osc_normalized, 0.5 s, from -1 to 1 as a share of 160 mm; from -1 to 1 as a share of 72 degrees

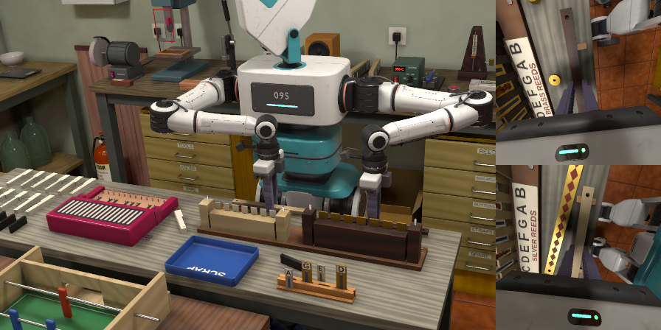R 274 1 16, 0 0 -100, -100 -1 0, 19. L 283 317 17, 0 0 -100, -100 0 0, 20. Base. Camera 1779 690 906, -81 -41 -41, -42 91 -8

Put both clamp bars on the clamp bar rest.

[0.000, 0.000, 0.000, 0.000, 0.000, 0.000, 0.99, -0.001, 0.000, 0.003, 0.000, 0.000, 0.000, 0.38, 0.000, 0.000, 0.000]
